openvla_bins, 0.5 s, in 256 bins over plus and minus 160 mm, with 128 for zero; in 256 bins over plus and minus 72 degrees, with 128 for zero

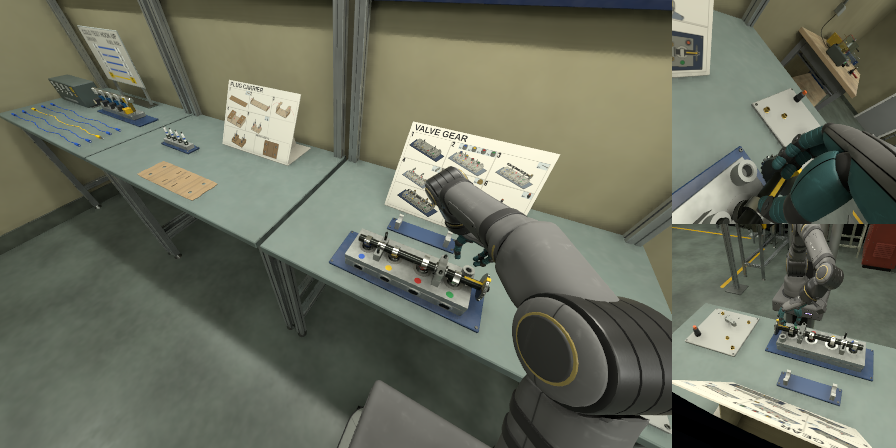R 314 81 582, -1 71 71, 94 25 -24, 28, tips 12 19 104, 20 59 105, 5 60 105. Base. Camera 597, 0 -70 -71

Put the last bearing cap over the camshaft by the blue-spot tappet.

209 154 105 129 102 103 91 128 128 128 128 128 128 128 128 128 128 128 128
